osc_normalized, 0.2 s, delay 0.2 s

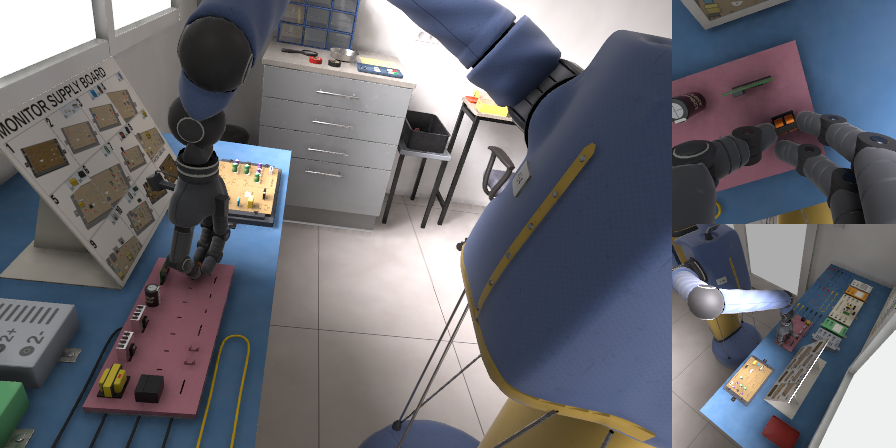R 646 16 41, 1 -4 -100, -22 -97 3, 6, tips 0 -18 175, 15 20 178, -15 1 174. Camera 427 577 531, 0 -84 -53, -98 -11 17

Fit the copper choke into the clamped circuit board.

[0.000, 0.002, 0.017, 0.000, 0.000, 0.000, 1.00, 0.000, 0.000, 0.000, 0.000, 0.000, 0.000, 0.000, 0.000, 0.000]
